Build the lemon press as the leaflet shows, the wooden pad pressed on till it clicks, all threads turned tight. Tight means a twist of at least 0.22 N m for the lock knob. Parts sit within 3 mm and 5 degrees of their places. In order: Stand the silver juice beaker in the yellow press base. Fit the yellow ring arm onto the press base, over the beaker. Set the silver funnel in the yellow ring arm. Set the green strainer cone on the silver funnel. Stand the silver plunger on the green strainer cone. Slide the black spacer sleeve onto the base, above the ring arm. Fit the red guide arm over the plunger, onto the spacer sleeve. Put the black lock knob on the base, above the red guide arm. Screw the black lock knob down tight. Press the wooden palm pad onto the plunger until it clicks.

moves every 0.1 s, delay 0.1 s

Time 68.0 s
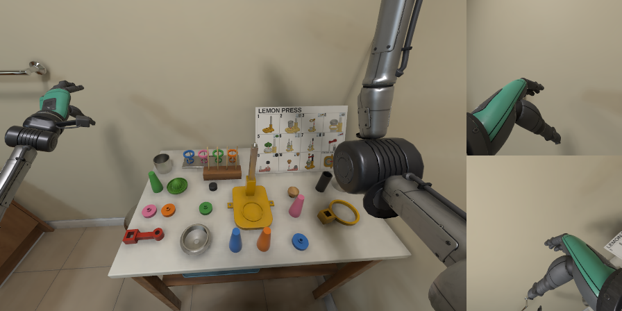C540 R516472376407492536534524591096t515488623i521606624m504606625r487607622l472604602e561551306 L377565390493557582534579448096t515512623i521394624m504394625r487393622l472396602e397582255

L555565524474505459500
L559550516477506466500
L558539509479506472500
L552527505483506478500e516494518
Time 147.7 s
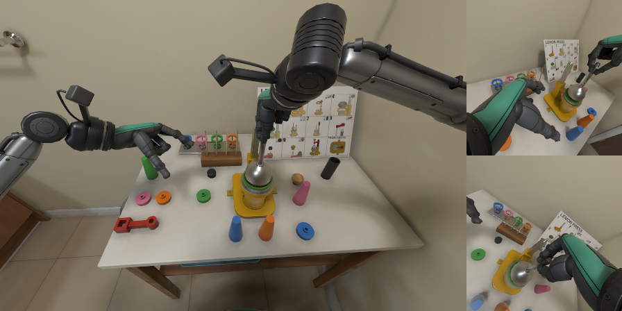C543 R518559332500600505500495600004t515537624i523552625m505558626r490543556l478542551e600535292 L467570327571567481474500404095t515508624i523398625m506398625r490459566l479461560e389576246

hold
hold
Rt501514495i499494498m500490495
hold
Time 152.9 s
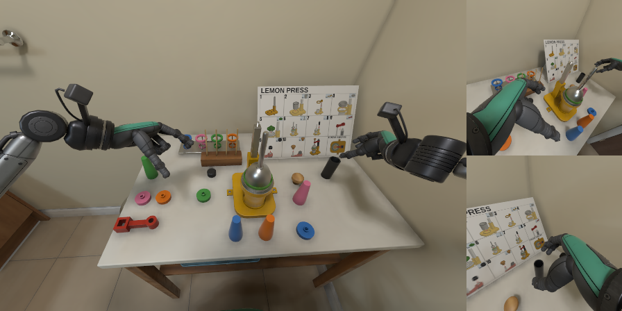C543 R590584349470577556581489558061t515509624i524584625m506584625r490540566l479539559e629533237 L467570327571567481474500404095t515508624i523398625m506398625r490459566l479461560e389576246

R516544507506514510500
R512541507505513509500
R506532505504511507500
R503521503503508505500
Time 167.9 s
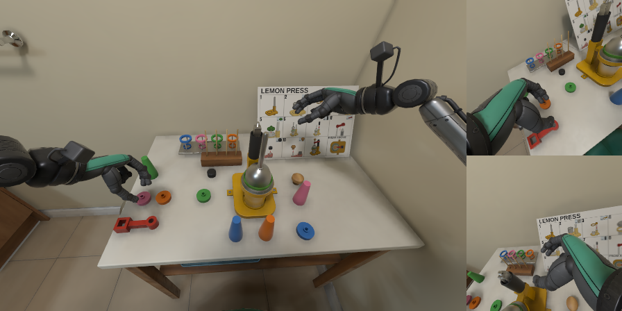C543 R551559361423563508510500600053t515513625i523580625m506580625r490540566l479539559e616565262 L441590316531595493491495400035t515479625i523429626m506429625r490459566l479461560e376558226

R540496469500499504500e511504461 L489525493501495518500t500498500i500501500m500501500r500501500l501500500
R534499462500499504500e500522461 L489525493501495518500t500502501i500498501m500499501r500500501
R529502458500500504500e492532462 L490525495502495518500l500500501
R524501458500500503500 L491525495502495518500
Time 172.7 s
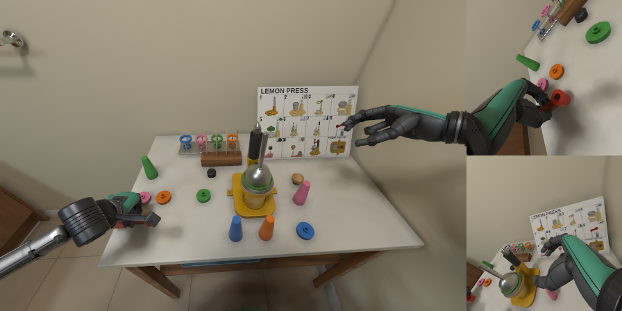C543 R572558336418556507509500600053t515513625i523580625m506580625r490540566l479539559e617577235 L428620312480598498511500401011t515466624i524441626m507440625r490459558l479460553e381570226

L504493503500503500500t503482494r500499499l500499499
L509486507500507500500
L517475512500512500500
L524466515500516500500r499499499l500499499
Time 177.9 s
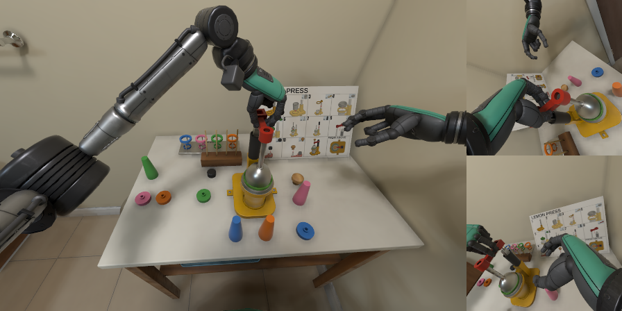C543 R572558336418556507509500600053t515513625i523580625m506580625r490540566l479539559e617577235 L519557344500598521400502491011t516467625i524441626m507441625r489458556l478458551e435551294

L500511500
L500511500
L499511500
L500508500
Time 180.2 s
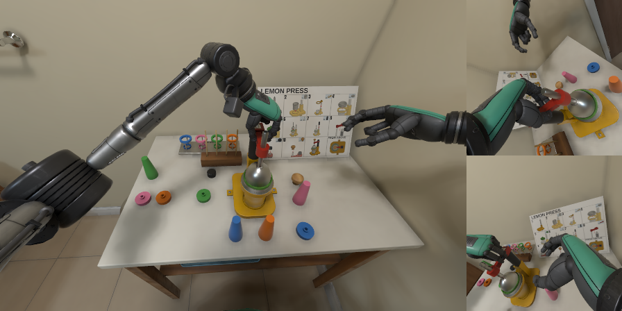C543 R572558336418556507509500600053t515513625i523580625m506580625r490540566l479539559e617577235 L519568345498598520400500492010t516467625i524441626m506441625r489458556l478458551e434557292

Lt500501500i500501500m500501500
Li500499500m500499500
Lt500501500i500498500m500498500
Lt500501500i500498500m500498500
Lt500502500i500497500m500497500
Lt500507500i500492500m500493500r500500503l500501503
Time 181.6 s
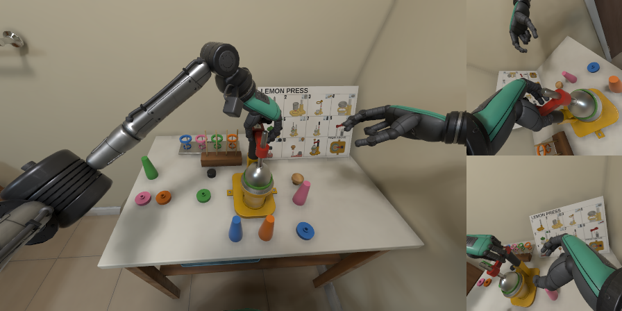C543 R572558336418556507509500600053t515513625i523580625m506580625r490540566l479539559e617577235 L519568345498598520400500492028t515475625i524432625m506432625r490460565l478460558e434557292

R480490494500496500500 L500475495
R470492493500494500500 L497467494
R460497493500492500500 L486468494499500500500l500501501
R455502495500490500500 L473476496498499500500
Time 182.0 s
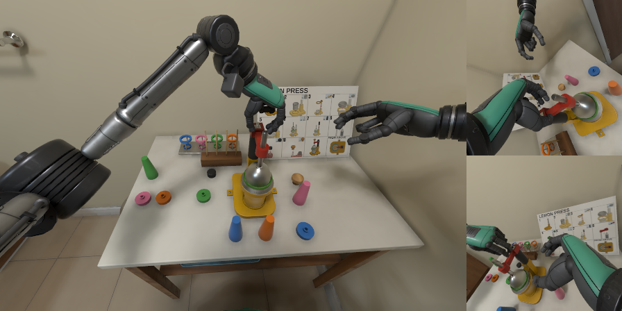C543 R563555333417556502502500600053t515513625i523580625m506580625r490540566l479539559e618575237 L518557343498598520400500492028t515475625i524432625m506432625r490460566l479460559e435553294

R454505499500489500500 L459491498497499499500
R457506501500490500500 L450504499497499499500
R467506501500492501500 L447517499497499500500e461514484
R479504501501495501500 L449524498496499500500e462516481
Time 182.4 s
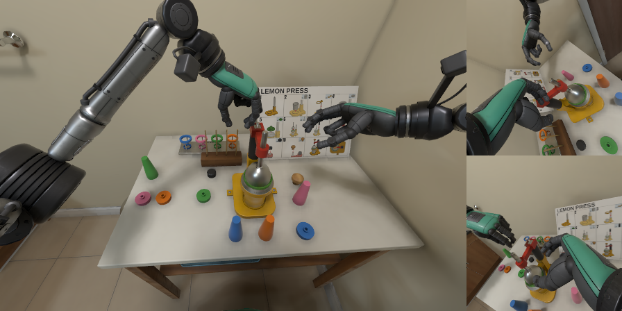C543 R545557332418557489488501599053t515513625i523580625m506580625r490540566l479539559e619571243 L502555342499599517400501490028t515475625i524432625m506432625r490460566l479461560e426553291

R491501501e502495505 L451530497496499500500
R497500500500499500500e502496502 L453533497496499500500
R500499500 L454535498496499500500
L455535498496499500500
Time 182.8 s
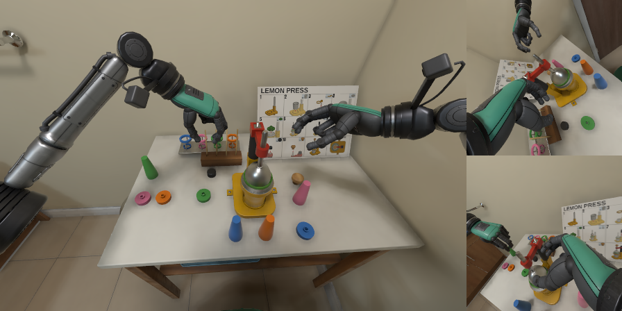C543 R542558332418556487484500599053t515513625i523580625m506580625r490540566l479539559e620570246 L482567340499599513401501489028t515475625i524432625m506432625r490460566l479461560e411560283

L456538496496499500500
L458537496496499500500
L458539496496499500500
L459539496496498500500
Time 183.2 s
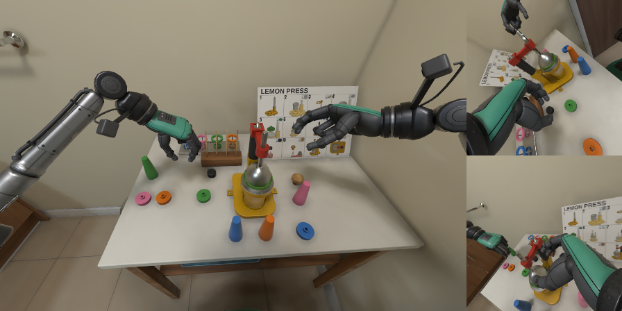C543 R542558332418556487484500599053t515513625i523580625m506580625r490540566l479539559e620570246 L464583339500600507401501487028t515475625i524432625m506432625r490460566l479461560e400567272

L460539495496498500500
L463536494496499500500
L471528495496499500500
L481519497
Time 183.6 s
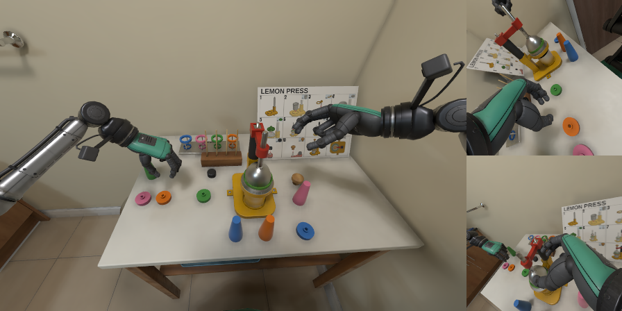C543 R542558332418556487484500599053t515513625i523580625m506580625r490540566l479539559e620570246 L448598337500600502401500485028t515475625i524432625m506432625r490460566l479461560e394570262

L491509499
hold
hold
hold
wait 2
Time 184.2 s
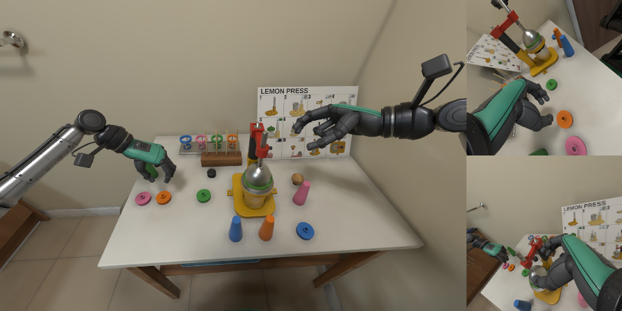C543 R542558332418556487484500599053t515513625i523580625m506580625r490540566l479539559e620570246 L444602337500600500401500485028t515475625i524432625m506432625r490460566l479461560e392571259

Re492513503
Re483526507
Re477532510
R499500500e475531511
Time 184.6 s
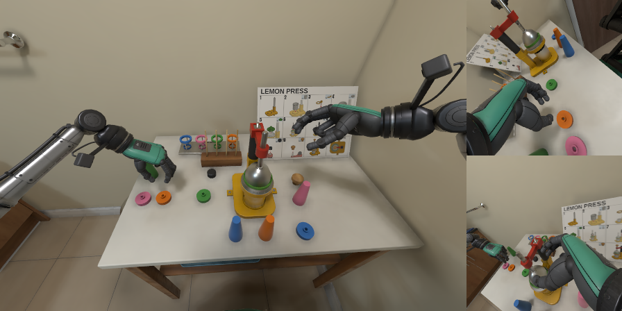C543 R542558332418556487484500599053t515513625i523580625m506580625r490540566l479539559e617575247 L445602337500600500401500485028t515475625i524432625m506432625r490460566l479461560e393571259

Re472529512
Re470527513
Re472522512 L500500499
R500501500
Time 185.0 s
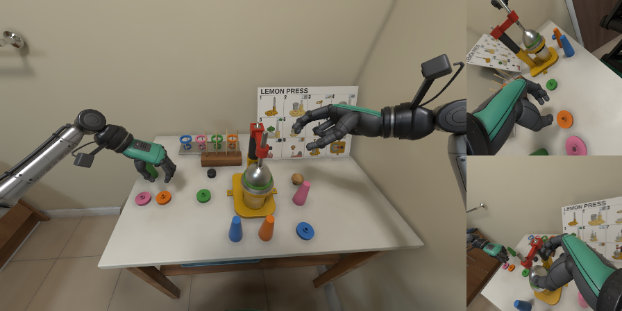C543 R542558332418556487484500599053t515513625i523580625m506580625r490540566l479539559e605587252 L445602337500600500401500485028t515475625i524432625m506432625r490460566l479461560e393571259

hold
R500500499
hold
hold
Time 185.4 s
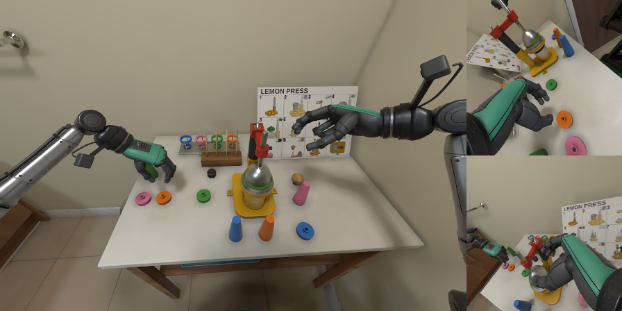C543 R542558332418556487484500599053t515513625i523580625m506580625r490540566l479539559e601590253 L445602336500600500401500485028t515475625i524432625m506432625r490460566l479461560e392571259

R500500500 B500500498
B500498487
B500496469
B501494451
B501493440
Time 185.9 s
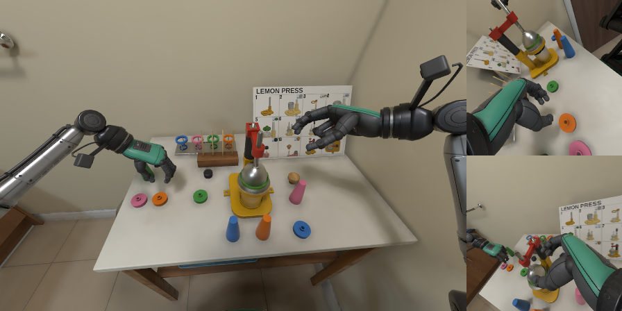C543 R542558332418556487484500599053t515513625i523580625m506580625r490540566l479539559e602590253 L445602336500600500401500484028t515475625i524432625m506432625r490460566l479461560e393571259

B501492438
B500492444
B500494457
B500497475
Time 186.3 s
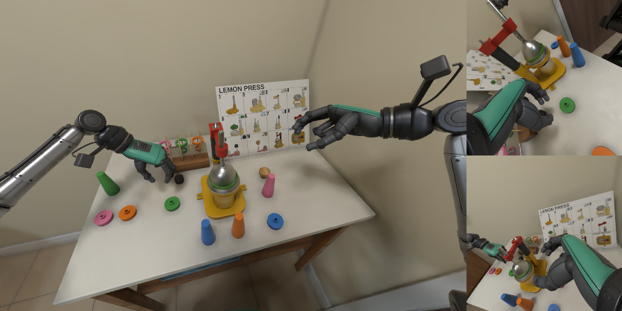C543 R542558332418556487484500599053t515513625i523580625m506580625r490540566l479539559e601590253 L445602336500600500401500485028t515475625i524432625m506432625r490460566l479461560e392571259

B503500492
B511503500
B520506501
B528507500
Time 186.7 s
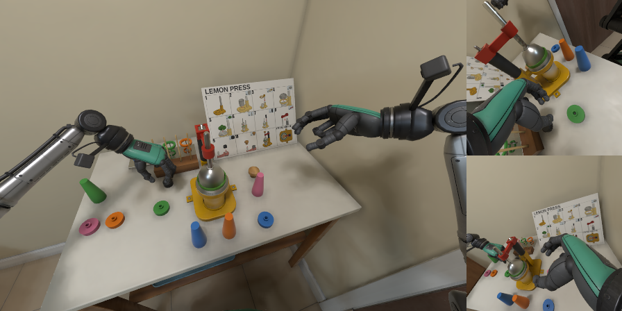C542 R542558332418556487484500599053t515513625i523580625m506580625r490540566l479539559e601590254 L444602337500600501401500485028t515475625i524432625m506432625r490460566l479461560e392571260

B531507500
B529507500
B522506500
B511503500
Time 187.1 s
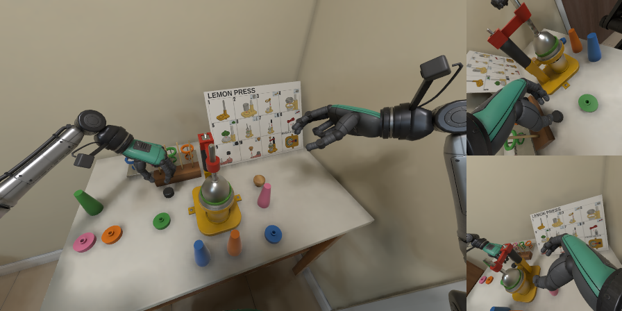C543 R542558332418556487484500599053t515513625i523580625m506580625r490540566l479539559e602589252 L445602336500600500401500485028t515475625i524432625m506432625r490460566l479461560e393571258

hold
hold
hold
hold
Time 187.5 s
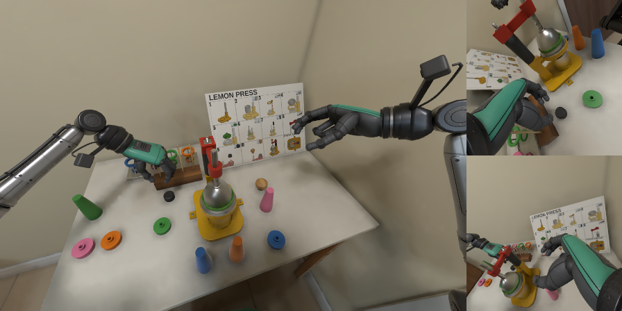C543 R542558332418556487484500599053t515513625i523580625m506580625r490540566l479539559e602590254 L445602336500600500401500485028t515475625i524432625m506432625r490460566l479461560e392571259

hold
hold
hold
hold
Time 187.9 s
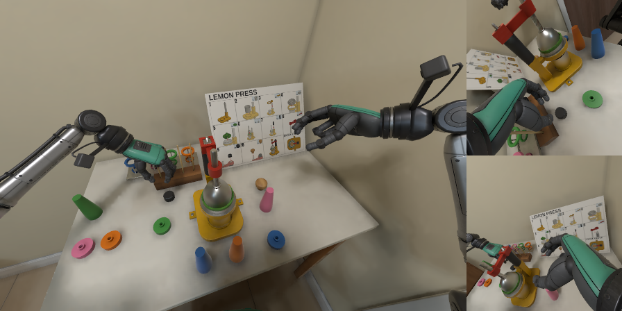C543 R542558332418556487484500599053t515513625i523580625m506580625r490540566l479539559e602590253 L445602336500600500401500485028t515475625i524432625m506432625r490460566l479461560e393571259

hold
hold
L501504500t500503499i500496500m500496500
L503509499t500509499i500490500m500491500
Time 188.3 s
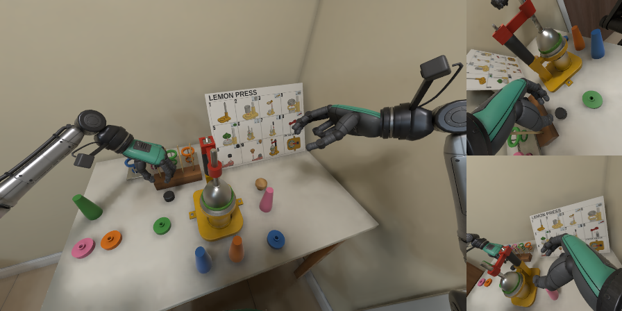C543 R542558332418556487484500599053t515513625i523580625m506580625r490540566l479539559e602590253 L445602336500600500401500485028t515475625i524432625m506432625r490460566l479461560e392571259

L503517499t500512500i500487500m500488500
L502521500
L500520502m500495500
L499514502
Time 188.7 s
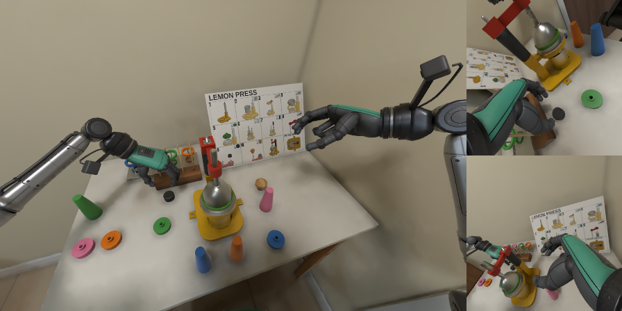C543 R542558332418556487484500599053t515513625i523580625m506580625r490540566l479539559e602590253 L446608336500600500401500485050t514486624i524420625m506420625r490460566l479461560e393573258

L499507502
hold
hold
hold
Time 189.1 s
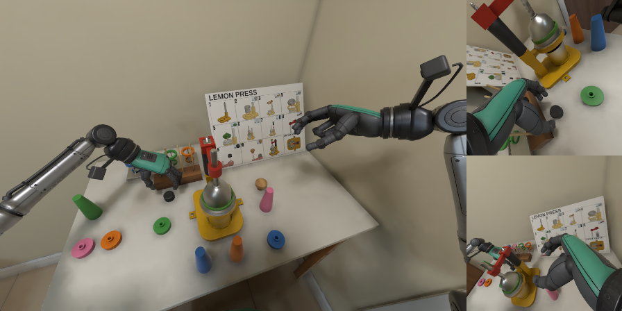C543 R542558332418556487484500599053t515513625i523580625m506580625r490540566l479539559e602590253 L445612337500600500401500484053t514487625i524419625m506419625r490460566l479461560e394574258

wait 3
L500504500
L500510501
L500518501
L499523501
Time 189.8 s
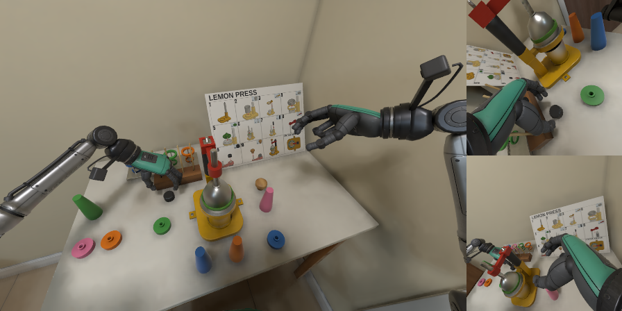C543 R542558332418556487484500599053t515513625i523580625m506580625r490540566l479539559e602590253 L445614337500600500401500484053t514487625i524419625m506419625r490460566l479461560e394574258

L499524500
L500521500
L500515500
L500509500
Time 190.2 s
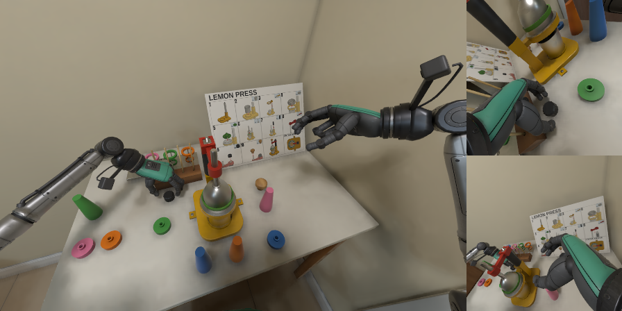C543 R542558332418556487484500599053t515513625i523580625m506580625r490540566l479539559e602590253 L445623338500600500401500484053t514487625i524419625m506419625r490460566l479461560e396577258

L500504500
hold
hold
hold
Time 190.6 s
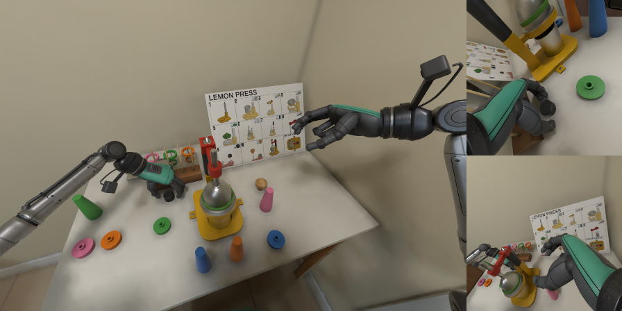C543 R542558332418556487484500599053t515513625i523580625m506580625r490540566l479539559e602590253 L445625338500600500401500484053t514487625i524419625m506419625r490460566l479461560e397578258

L500500499t501493500i500505500m500505500
hold
Li500505500m500505500
L500500500t500496500i500505500m500505500
Lt500496500m500505500
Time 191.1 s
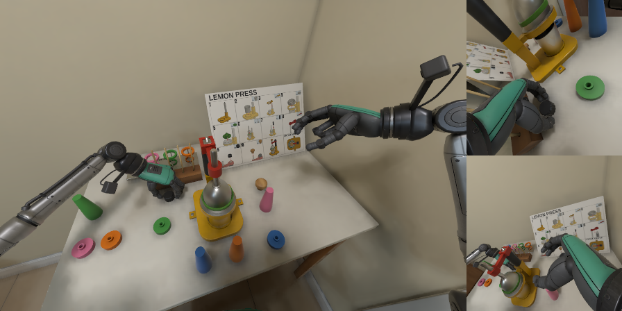C543 R542558332418556487484500599053t515513625i523580625m506580625r490540566l479539559e602590253 L445626338500600500401500484042t515481625i524424625m506424625r490460566l479461560e397578257

Lt500496500i500504500m500505500
Lt500496500i500504500m500505500
Lt500495500i500504500m500505500
Lt500495500i500504500m500505500
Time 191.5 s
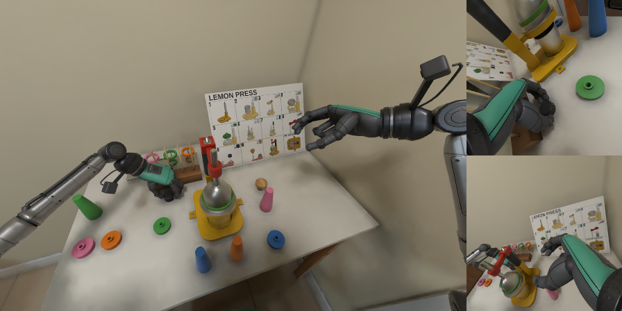C543 R542558332418556487484500599053t515513625i523580625m506580625r490540566l479539559e602590253 L445626338500600500401500484032t515477625i524429625m506430625r490460566l479461560e397578257

Lt499500500i500504501m500499500
Lt500498499i499500500m500501499
Lt500489497i499503499m500505498r500500499l500500499
L500498500t502481495i499506498m500509497r500500497l501500497
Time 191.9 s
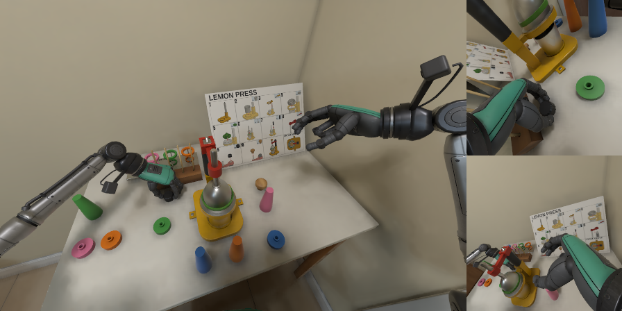C543 R542558332418556487484500599053t515513625i523580625m506580625r490540566l479539559e602590253 L445626338500600500401500484031t515477625i524431626m506431625r490460566l479461560e397578257

L500495500t501483496
L500490500r500500497l501499497
L500488499r500500497l501499497
L500488500i499507498r500500497
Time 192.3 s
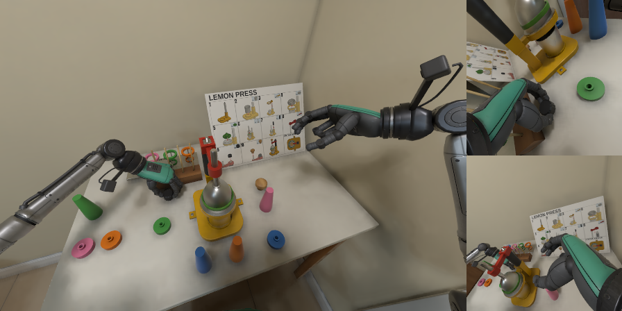C543 R542558332418556487484500599053t515513625i523580625m506580625r490540566l479539559e602590253 L445623338500600500401500484028t515474624i524431625m506431625r490460563l479461556e396577257

L500491500r500500497l500500498
L500495500r500500497l500500498
hold
Lr500499497l500499498
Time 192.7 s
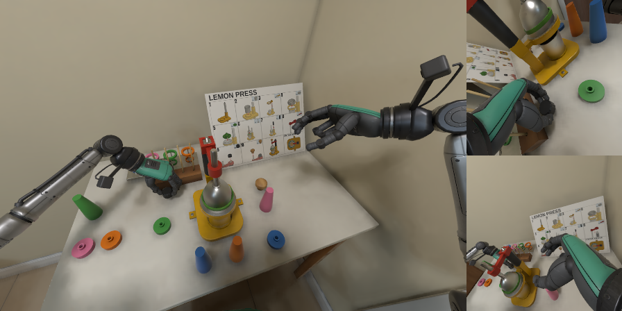C543 R542558332418556487484500599053t515513625i523580625m506580625r490540566l479539559e602590253 L445620338500600500401500484028t515474624i524431625m506431625r490460559l479460553e396576258

hold
L500498500
L502492499500498500500
L504483497500497500500r500499499l500499499
L507470494500494500500
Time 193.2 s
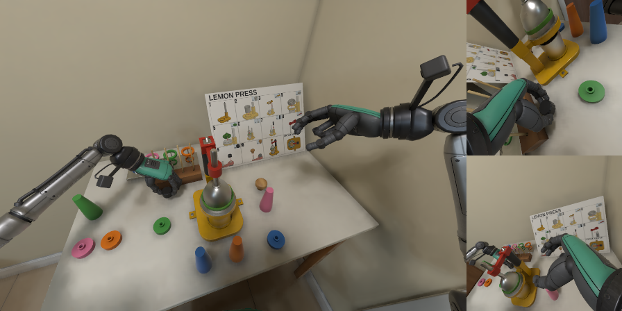C543 R542558332418556487484500599053t515513625i523580625m506580625r490540566l479539559e602590253 L445619337500600500401500484028t515474624i524431625m506431625r490459557l479459552e395576258

L509458493500492500500
L512451492500490500500r499498499
L513449492500489500500
L514448493500489500500e493485504
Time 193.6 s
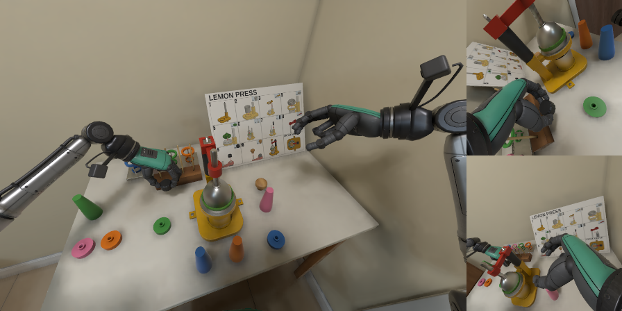C543 R542558332418556487484500599053t515513625i523580625m506580625r490540566l479539559e602590253 L449604335500600500404500473028t515474624i524431625m506431625r490458556l478458551e392573256

L514447495500490500500t502483496i499508498m499510497e495484509
L516447496500490500500t502485496i499507498m499509497
L518448498500490500500
L520449500501489499500m500508498
